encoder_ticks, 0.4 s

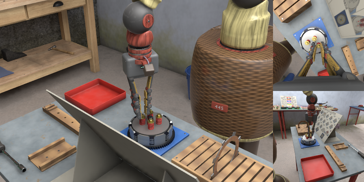R joints 17 11 36 104 1 30 110, 487 -135 103, 0 1 -100, 80 -60 -1, 16. Torso joints 269. Camera 1154 331 620, -71 -51 -49, -57 82 -3
2239,2175,2452,3230,2056,2384,3297,16,269

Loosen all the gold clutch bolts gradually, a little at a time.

2240,2183,2458,3228,2056,2373,3327,16,269
